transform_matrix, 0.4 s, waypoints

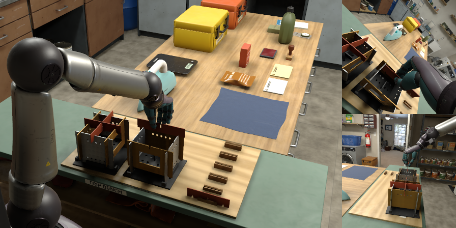R 526 -32 189, 8 0 -100, 95 32 8, 0, tips 15 39 124, 20 52 125, 4 51 124, -13 47 122, -27 50 110. Base. Camera -379 -576 886, 75 40 -53, 49 -87 2
matrix: -0.314 0.946 0.084 0.526 0.949 0.316 -0.001 -0.032 -0.028 0.079 -0.996 0.189; gripper: 0.000; thumb: 0.015 0.039 0.124; index: 0.020 0.052 0.125; middle: 0.004 0.051 0.124; ring: -0.013 0.047 0.122; little: -0.027 0.050 0.110
base: 0.000 0.000 0.000

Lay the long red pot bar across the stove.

matrix: -0.322 0.943 0.083 0.527 0.947 0.323 0.001 -0.015 -0.026 0.079 -0.997 0.176; thumb: 0.016 0.053 0.118; index: 0.020 0.041 0.121; middle: 0.004 0.050 0.123; ring: -0.012 0.046 0.121
